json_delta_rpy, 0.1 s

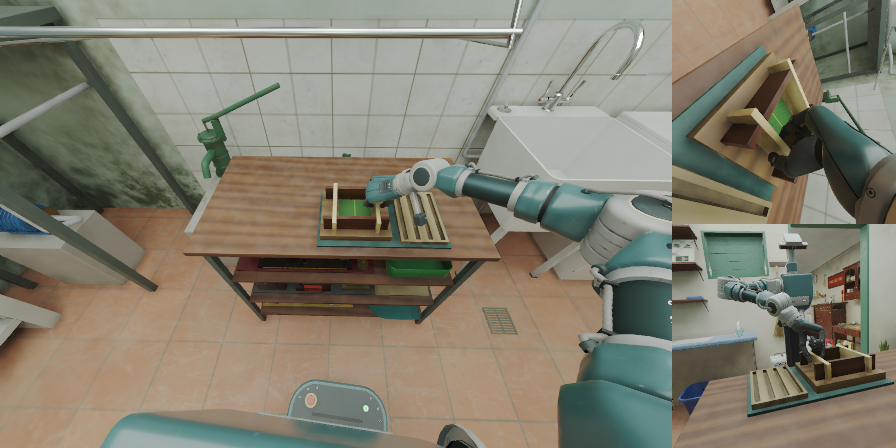R 639 -65 77, 48 -2 -88, -5 100 -6, 4, tips 21 29 125, 21 63 124, 5 34 76, -9 33 68, -19 34 61. Base. Camera 130 5 595, 62 7 -78, 11 -99 0

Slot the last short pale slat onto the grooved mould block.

{"arm": {"position": {"x": 0.1, "y": -0.1, "z": 3.3}, "index": {"index_x": 0.1, "index_y": 2.0, "index_z": 0.8}}}
